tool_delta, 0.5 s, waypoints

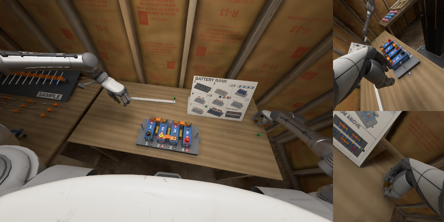R 685 743 420, 0 100 0, 1 0 100, 18, tips 16 32 134, 25 65 135, 7 67 135, -11 43 69. L -256 497 404, 0 100 0, -96 0 29, 28, tips 15 -28 134, 26 -72 135, 7 -73 135, -11 -44 71. Base. Head 5 55. Camera 760, 0 82 57, 100 0 0

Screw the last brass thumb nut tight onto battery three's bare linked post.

R544488442499500478485t500510498i499495499m500494498r500501494 L501500500500500500501t500500499i500500500m499500500r500500499 B500500500 E501500
